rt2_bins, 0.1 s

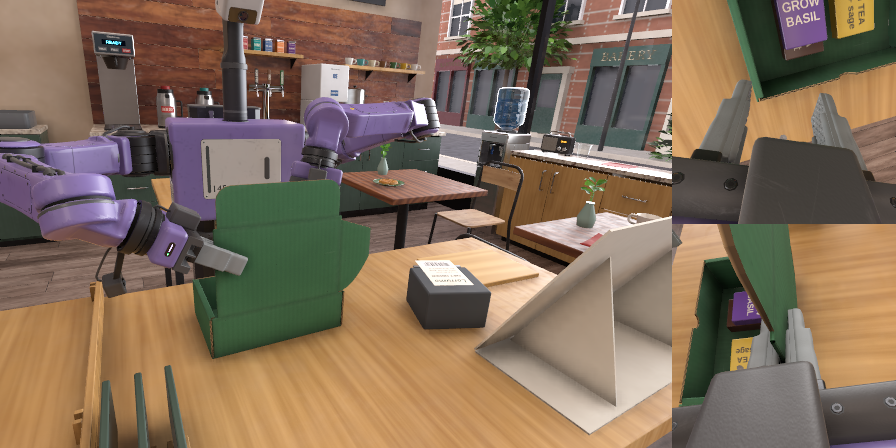R 584 -115 156, -10 86 -49, 99 12 1, 9. L 451 48 147, 18 -24 -95, -33 -93 17, 52. Base. Camera 1132 -217 401, -85 41 -31, 42 91 5

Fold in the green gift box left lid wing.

0 128 128 128 128 128 128 255 139 144 130 115 112 103 113 128 128 128
